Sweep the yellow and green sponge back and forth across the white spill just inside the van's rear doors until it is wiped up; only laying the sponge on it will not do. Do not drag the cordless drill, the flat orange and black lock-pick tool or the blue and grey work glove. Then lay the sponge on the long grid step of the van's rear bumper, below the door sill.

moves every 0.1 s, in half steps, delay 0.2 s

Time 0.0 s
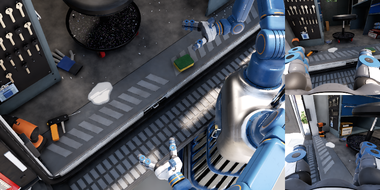C563 R561824496404507474474506596115t500428616i515570617m485570617e625745524 L518819355449507586586501551115t500572616i515429617m485429617e570744292

hold
R501498502503498495500t500505500i500494500m500494500
R503494505507496489500t500511500i500488500m500488500
R507490506511496480500t500511500i500489500m500489500
R508488508515494473500t500510499i500491499m500491499
R508486510518492469500t500506501i500496501m500496501
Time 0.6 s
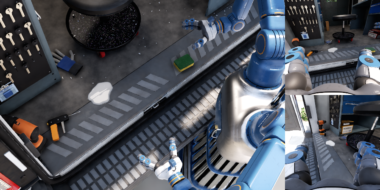C563 R561823497405514472473504596104t500435617i515562618m485562618e624741523 L518819355449507586586501551115t500572616i515429617m485429617e570744292

R507486512518490469500t500500499i500500499m500500499
R507486512516490469500t500503500i500498500m500498500
R509488513516492467500t500512500i500490500m500490500
R509486513518492467500t500501500i500499500m500499500
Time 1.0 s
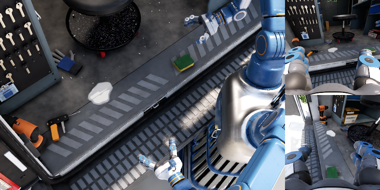C563 R563820500413538470467498594093t500442616i515557618m485557618e622725516 L518819355449507586586501551115t500572616i515429617m485429617e570744292

R507486512518490469500t500505500i500495500m500495500
R508486510518490469500t500495499i500503499m500503499
R508486510518492469500
R508486510518492467500
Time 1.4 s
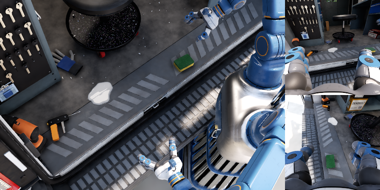C563 R565818502425559471461495592083t500447617i515552618m485552618e620710506 L518819355449507586586501551115t500572616i515429617m485429617e570744292

R508488510518490467500i500502500m500502500
R507490512515492473500
R506492510511494480500
R503494505507498487500
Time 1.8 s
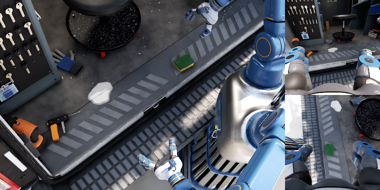C563 R567815504443579476453493588089t500443616i515555617m485555617e619701495 L518819355449507586586501551115t500572616i515429617m485429617e570744292

hold
hold
hold
hold
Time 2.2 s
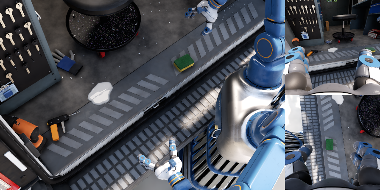C563 R567813506452585480451493587090t500443616i515555617m485555617e619698492 L518819355449507586586501551115t500572616i515429617m485429617e570744292

R500504500 L500498500
R500508500e500508500 Le502500500
R500512500e502512499 Le504500501
R500514500e502516499 Le505500503
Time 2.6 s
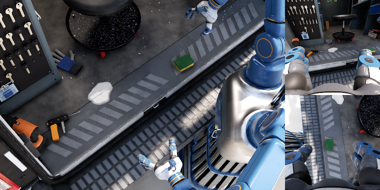C563 R567814506452585480451493587090t500443616i515555617m485555617e618698492 L518819355449507586586501551115t500572616i515429617m485429617e570744292

R500518500e500518498 Le505500503
R500522500e500522498 Le507500504
R500524500e500526500 Le507502504
R502528500e500528500 Le509502504
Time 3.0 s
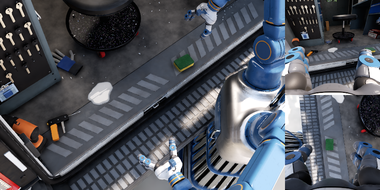C563 R567818506452585480451493587090t500443616i515555617m485555617e618702492 L518819355449507586586501551115t500572616i515429617m485429617e571744293

R500532500e500532500 Le511502507
R500534500e500534498 L500498500e512502509
R500536500e500536498 Le514502510
R500538500e500538500 Le514504510
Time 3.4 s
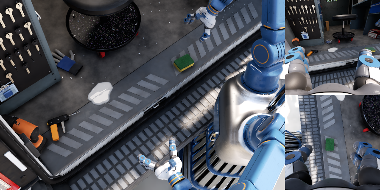C563 R567825506452585480451493587090t500443616i515555617m485555617e618708492 L518819355449507586586501551115t500572616i515429617m485429617e573744294

R500540500e500540500 Le516504510
R500542500e500542500 Le516504512
R500542500e500542500 Le517506513
R502544500e500542502 Le517506513
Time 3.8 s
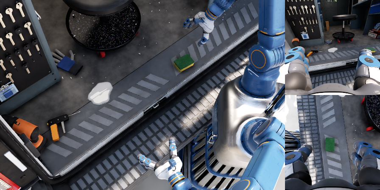C563 R567833506452585480451493587090t500443616i515555617m485555617e618717492 L518819355449507586586501551115t500572616i515429617m485429617e577745296

R502544500e499542504 Le517506515
R500544500e499542504 Le517508515
R500544500e497544503 Le519508515
R500544500e497544503 Le519510515
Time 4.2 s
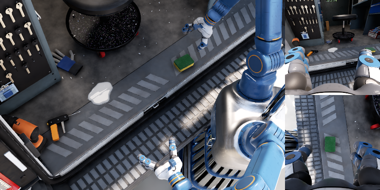C563 R567843506452585480451493587090t500443616i515555617m485555617e618726493 L518819355449507586586501551115t500572616i515429617m485429617e580746299

R500542500e500542502 Le519510515
R500540500e500540500 Le518510517
R500538498e500540498 Le520512517
R500538498e500540498 Le520514517
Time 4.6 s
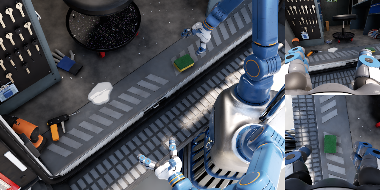C563 R567853506452585480451493587090t500443616i515555617m485555617e618736493 L518819355449507586586501551115t500572616i515429617m485429617e585748302

R500536500e500538498 Le520514517
R500534500e503536497 L500500500e520514519
R500532500e503536495 Le520516519
R500530500e503534495 Le520516517
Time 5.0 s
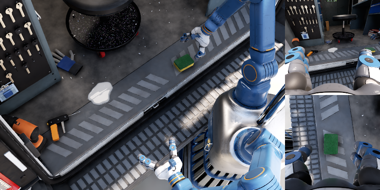C563 R567861506452585480451493587090t500443616i515555617m485555617e618744493 L518818355449507586586501551115t500572616i515429617m485429617e589751306

R500526500e501528496 Le517514515
R500524500e500524500 Le512512511
R500520500e500520502 Le510510509
R502516500e500516500 L500502500e507508506
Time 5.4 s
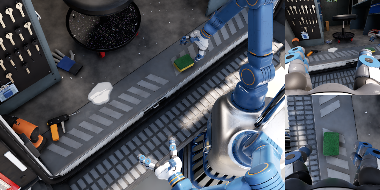C563 R567867506452585480451493587090t500443616i515555617m485555617e619751492 L518819355449507586586501551115t500572616i515429617m485429617e593754310

R500512500e500514500 Le505508505
R500510500e500510500
hold
R500502500
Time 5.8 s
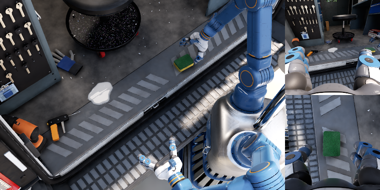C563 R567871505452585480451493587090t500443616i515555617m485555617e619755492 L518819355449507586586501551115t500572616i515429617m485429617e595756312

hold
hold
hold
R498520500500498500500t500505500i500495500m500495500
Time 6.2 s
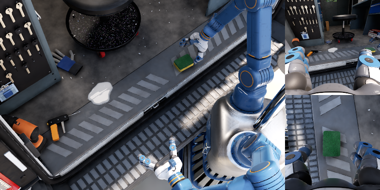C563 R567871506452585480451493587090t500443616i515555617m485555617e619756492 L518819355449507586586501551115t500572616i515429617m485429617e596756312

R494542499500496500500t500507501
R490554500500496500500t500502500i500498500m500498500
R492556498500496500500t500505500i500496500m500496500
R493552496t500512499i500490500m500490500
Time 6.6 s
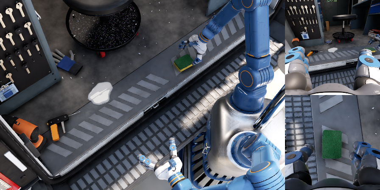C563 R566877505452585479449493586082t500447616i515552617m485552617e616759495 L518819355449507586586501551115t500572616i515429617m485429617e596756312

R494546499t500503500i500497500m500497500
R494536499t500497500i500502500m500502500
R496524499i500504500m500504500
R498510500
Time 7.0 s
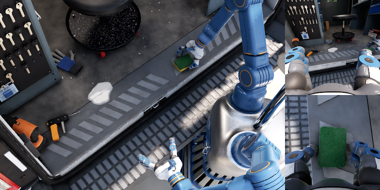C563 R565888505453585478448493585071t500453616i515547617m485547617e613768504 L518819355449507586586501551115t500572616i515429617m485429617e596756312

hold
hold
R500500500t500503500i500497500m500497500
Rt500508500i500492500m500492500
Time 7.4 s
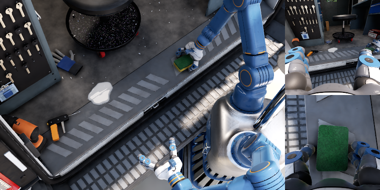C563 R564890505453585478448493585079t500449616i515550617m485550617e612770506 L518819355449507586586501551115t500572616i515429617m485429617e596756312

Rt500512500i500488500m500488500
Rt500512500i500488500m500488500
Rt500502500i500498500m500498500
Rt500511497i500491498m500491498
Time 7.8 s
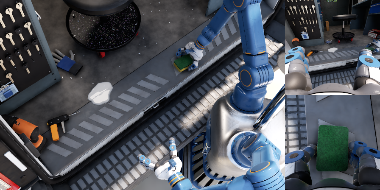C563 R564890505453585478448493585063t500457616i515542618m485542618e612770506 L518819355449507586586501551115t500572616i515429617m485429617e596756312

Rt500520494i500484496m500483496
Rt500525490i500479494m500479494
Rt500521491i500482494m500481494
Rt500513495i500487496m500486496
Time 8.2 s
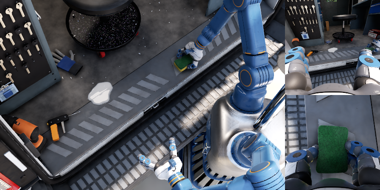C563 R564890505453585478448493585043t500468614i515533616m485534616e612770506 L518819355449507586586501551115t500572616i515429617m485429617e596756312

Rt500506500i500493499m500492499
Rt500501502i500497501m500497500
Rt500499502i500499501m500498501
Rt500500501i500499500m501498500
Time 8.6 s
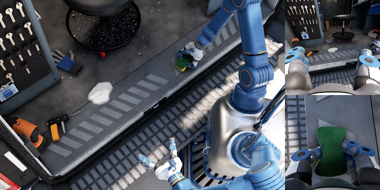C563 R564890505453585478448493585029t500475613i515526615m484527616e612770506 L518819355449507586586501551115t500572616i515429617m485429617e596756312

Rt500501500i500499500m501498500
R494492499t500501500i500499500m500498500
R481472495i500499500m500498500
R460456486t500502500i500499500m500498499
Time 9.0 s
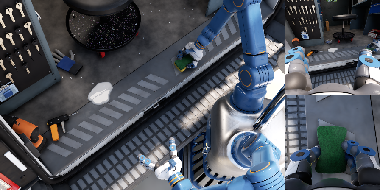C563 R564890505453585478448493585037t500470615i515529617m485530617e612770506 L518819355449507586586501551115t500572616i515429617m485429617e596756312

R436450476500502500500t500502500
R417460471500508500500
R407478468500514502500m500497499
R402492465500516502500t500503499i500498499
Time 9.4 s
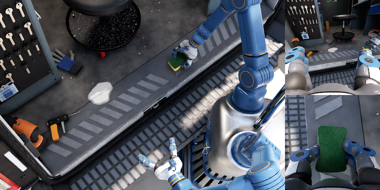C563 R553881501452585479449493586041t500467617i515531618m485532618e609765500 L518819355449507586586501551115t500572616i515429617m485429617e596756312

R402498465500518502500
R402500465500518502500
R402500465500518502500e474546531
R399498467501518502500e476558537
